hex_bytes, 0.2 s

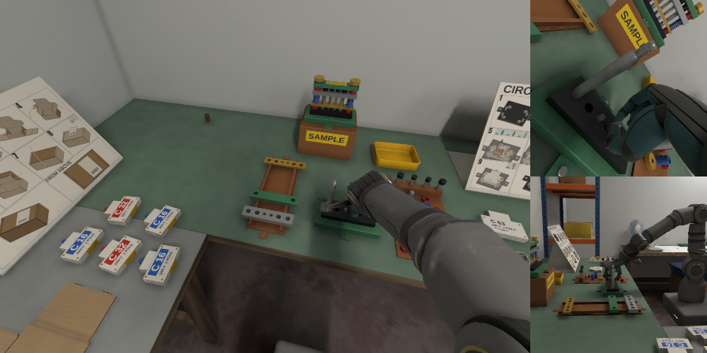R 226 503 411, 16 99 3, 24 -7 97, 0, tips 14 29 90, 16 45 92, 5 36 57. Base. Camera 1345, 0 69 73, 100 0 0

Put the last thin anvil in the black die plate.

80680A81C7E67FC804FE5800800800800800800800800800800800800
